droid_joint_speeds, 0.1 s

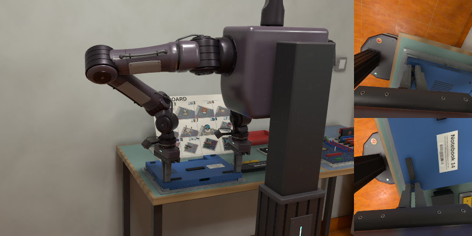R joints 80 9 -120 119 -67 -24 114, 232 -22 45, 0 0 -100, 99 -12 0, 7. L joints 75 79 -121 133 -55 -31 54, 234 277 45, 0 0 -100, 98 17 0, 7. Torso joints 801. Base. Camera -906 702 570, 90 -36 -24, -37 -93 2

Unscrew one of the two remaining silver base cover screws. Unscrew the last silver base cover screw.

[0.19, -0.13, -0.15, 0.00, 0.19, 0.11, -1.80, 1.00, -0.18, 0.02, 0.19, 0.01, -0.02, -0.03, 1.87, 1.00, 0.000, 0.000, 0.000, 0.00]
